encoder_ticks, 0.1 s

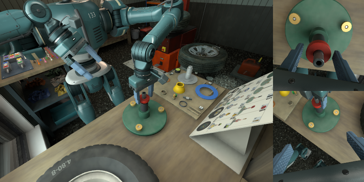R joints 101 45 -77 140 -92 74 -132, 327 -50 291, 33 43 -84, 78 -63 -1, 110. L joints 99 28 -105 99 -84 78 -110, 452 87 140, 0 0 -100, 1 -100 0, 62. Torso joints 435. Base. Camera 767 -158 526, -63 41 -66, 59 80 -6
3201,2563,1177,3641,1005,2894,548,110,3171,2362,854,3172,1094,2937,795,62,435,0,0,2048

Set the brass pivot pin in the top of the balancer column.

3201,2563,1177,3641,1005,2894,548,110,3177,2363,858,3173,1100,2944,794,62,435,0,0,2048
